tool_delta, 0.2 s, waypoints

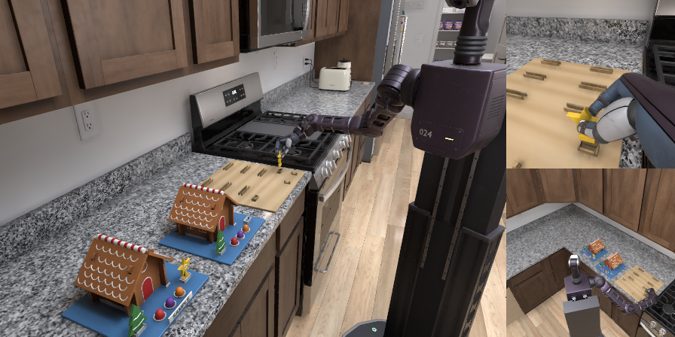R 108 545 1344, -28 74 -61, -91 -1 42, 0, tips 13 33 104, 13 48 105, 6 37 54, -8 33 49, -18 33 44. Base. Camera 1544, -1 41 91, 100 1 0

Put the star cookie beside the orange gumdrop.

R533502530500500501501t501512496i502489496m500500500r500501499l500501499 B500500500
